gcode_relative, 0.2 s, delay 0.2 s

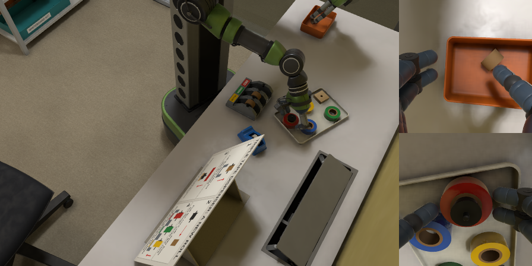R 487 -76 20, 0 0 -100, -98 18 0, 56, tips 0 -37 135, 12 35 136, -12 36 136. L 212 334 88, -40 -26 -88, -30 94 -15, 61, tips 0 40 145, 12 -38 146, -12 -39 147. Base. Camera 888 -790 1127, -42 33 -85, 61 79 0

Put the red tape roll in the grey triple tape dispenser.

T1 G91 G1 X0.3 Y0.1 Z-0.8 A-0.1 B0.1 C0.0 S32.4
T1 M100 (thumb) 0.0 9.0 -1.0
T1 M100 (index) 0.0 -8.0 -1.0
T1 M100 (middle) 0.0 -9.0 -1.0
T2 G91 G1 X17.7 Y-22.2 Z6.3 A-5.0 B-3.0 C-0.3 S61.5
